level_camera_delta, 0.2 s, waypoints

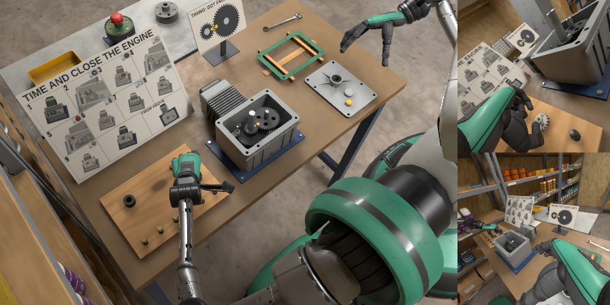R 376 798 772, -31 71 -64, -90 0 44, 96, tips 15 -12 123, 21 106 124, 4 106 125, -13 107 122, -28 104 102. L -92 1005 512, -2 98 21, 8 21 -97, 13, tips 17 -27 106, 17 -67 108, 6 -44 74, -10 -40 66, -21 -39 59. Base. Camera 1926, 0 87 50, 100 0 0

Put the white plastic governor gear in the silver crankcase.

R500499500500500500500t500500500i500500500m500500500r500500500 L500509502500500500501t500501500i500500500m501500500r500500500l500500499 B500500500
